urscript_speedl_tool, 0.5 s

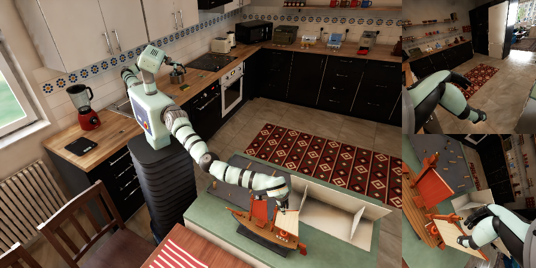R 295 883 643, 21 93 -31, 41 20 89, 25, tips 13 20 105, 18 58 105, 5 57 105. L -203 684 1768, 32 82 -47, -83 0 -56, 62, tips 13 -2 105, 20 -77 106, 5 -77 106. Base. Camera 1164, -4 58 81, 100 7 0

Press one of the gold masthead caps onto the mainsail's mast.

speedl(in_tool([0.025, 0.045, -0.155, 0.03, 0.14, 0.17]), a=5) # right
rq_move(174) # right
set_thumb([0.000, 0.000, 0.000]) # right
set_index([0.000, 0.000, 0.000]) # right
set_middle([0.000, 0.000, 0.000]) # right
speedl(in_tool([0.000, 0.000, 0.000, 0.00, 0.00, 0.00]), a=5) # left
rq_move(57) # left
set_thumb([0.000, 0.000, 0.000]) # left
set_index([0.000, 0.000, 0.000]) # left
set_middle([0.000, 0.000, 0.000]) # left
set_base([0.000, 0.000, 0.000])
